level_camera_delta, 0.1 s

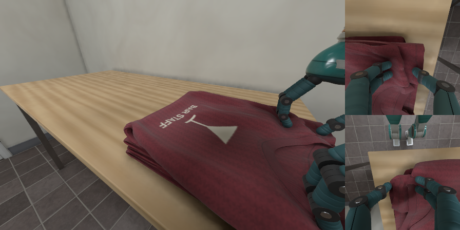R 183 140 44, -6 100 3, -84 -7 54, 49, tips 0 -32 146, 12 35 147, -12 35 147. L 278 139 218, -7 100 2, 84 7 -53, 42, tips 0 29 145, 12 -31 146, -12 -29 146. Base. Head 32 29. Camera 220, 0 48 88, 100 0 0

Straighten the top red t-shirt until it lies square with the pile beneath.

R502501499501500500506t500496500i500504500m500504500 L501501500500500500506t500504501i500500500m500495500 B500500500 E500500
